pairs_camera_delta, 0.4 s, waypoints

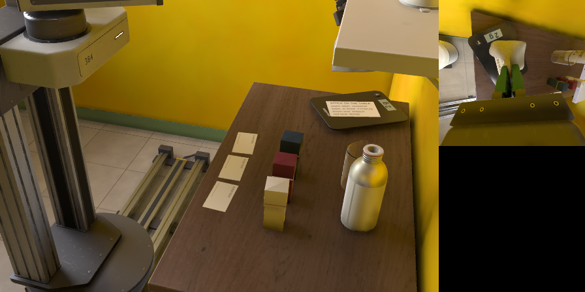R 368 -269 1252, 33 94 10, -2 11 -99, 7. Base. Camera 680, 0 -82 -57

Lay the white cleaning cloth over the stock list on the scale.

position x=+0 y=+82 z=+56 rotation rx=+0.6 ry=-0.3 rz=+0.4 grip=-2 | base forward=+0 left=+0 turn_left=+0.0
